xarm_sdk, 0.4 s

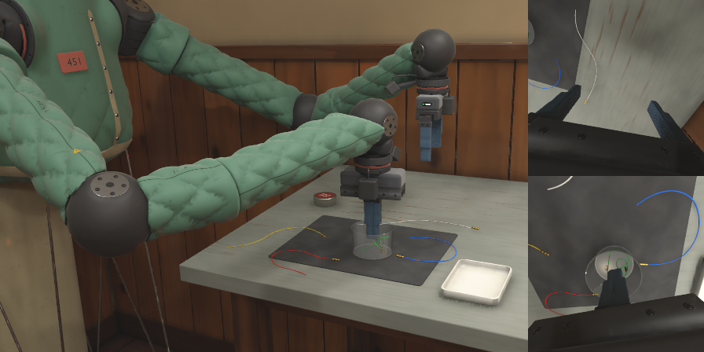R 786 6 45, 0 0 -100, 100 4 0, 0. L 843 264 145, 0 0 -100, 0 100 0, 110. Camera 1086 -1061 487, -42 86 -28, 90 42 -6
right.set_servo_cartesian([786.0, 5.9, 45.5, -179.9, 0.1, 92.1])
right.set_gripper_position(0)
left.set_servo_cartesian([843.0, 263.7, 145.5, 180.0, -0.1, 180.0])
left.set_gripper_position(850)

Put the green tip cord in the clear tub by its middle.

right.set_servo_cartesian([784.7, 9.3, 32.0, -179.9, 0.2, 61.8])
left.set_servo_cartesian([842.8, 263.9, 145.6, 179.9, 0.0, 180.0])
